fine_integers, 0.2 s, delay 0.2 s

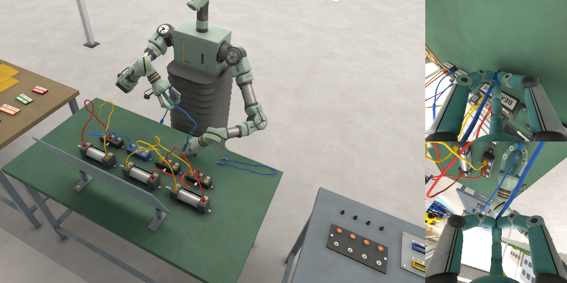R 451 91 328, 6 70 -71, -100 9 0, 3, tips 0 -10 133, 8 6 133, -6 5 132. L 458 139 31, 17 -64 -75, -31 69 -66, 9, tips 0 11 144, 13 -6 146, -12 -6 145. Base. Camera 1383 710 1234, -64 -28 -71, -45 89 6
45071,9072,32824,-16756,18261,6876,253,0,-1017,13336,805,578,13266,-600,484,13224,45815,13863,3051,-5542,28385,-10928,920,0,1110,14446,1255,-555,14551,-1157,-585,14548,0,0,0

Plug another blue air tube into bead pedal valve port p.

45232,7919,32848,-15817,18065,6972,0,0,-481,13002,314,172,12908,-246,126,12889,45822,13937,4404,-5540,28383,-10931,2258,0,-1061,13032,-1985,1064,11919,2064,1140,11916,5,6,0
